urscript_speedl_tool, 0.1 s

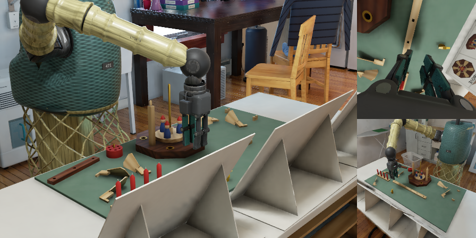R 39 570 1397, -1 100 0, 72 1 -69, 30. Base. Camera 702, -1 34 94, 100 2 0

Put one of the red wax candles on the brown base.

speedl(in_tool([-0.217, -0.024, 0.017, 0.00, 0.00, 0.00]), a=5)
rq_move(186)
set_base([0.000, 0.000, 0.00])
